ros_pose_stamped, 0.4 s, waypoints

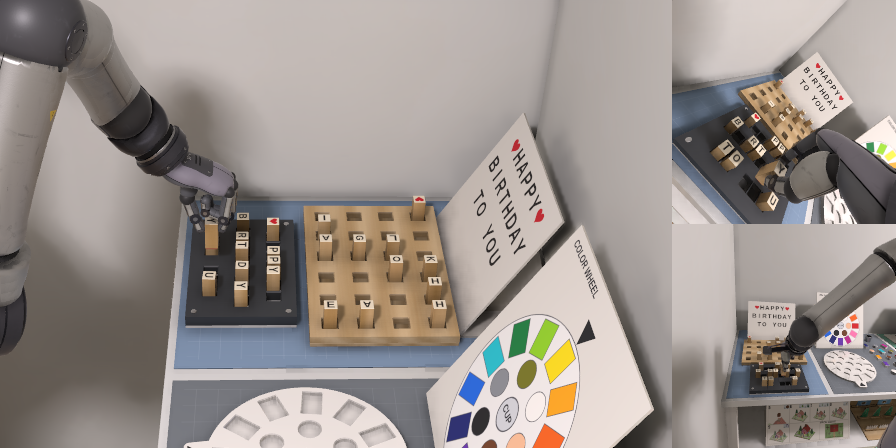R 428 -50 92, 1 0 -100, 81 -58 1, 5, tips 13 27 105, 13 51 106, 6 37 56, -8 35 49. Base. Camera -194 -986 927, 53 60 -60, 77 -64 4
pose: {position: {x: 0.4282, y: -0.0504, z: 0.0917}, orientation: {x: 0.890, y: 0.456, z: 0.002, w: 0.003}}
gripper: {position: 0.0046}
thumb: {thumb_x: 0.0129, thumb_y: 0.0270, thumb_z: 0.1045}
index: {index_x: 0.0129, index_y: 0.0513, index_z: 0.1057}
middle: {middle_x: 0.0056, middle_y: 0.0369, middle_z: 0.0562}
ring: {ring_x: -0.0082, ring_y: 0.0347, ring_z: 0.0494}
base: {forward: 0.0000, left: 0.0000, turn_left: 0.000}

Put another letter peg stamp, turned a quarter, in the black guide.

pose: {position: {x: 0.4262, y: -0.0488, z: 0.0905}, orientation: {x: 0.893, y: 0.449, z: -0.002, w: 0.002}}
gripper: {position: 0.0000}
thumb: {thumb_x: 0.0135, thumb_y: 0.0339, thumb_z: 0.1028}
index: {index_x: 0.0139, index_y: 0.0446, index_z: 0.1038}
middle: {middle_x: 0.0055, middle_y: 0.0367, middle_z: 0.0565}
base: {forward: 0.0001, left: 0.0000, turn_left: 0.001}
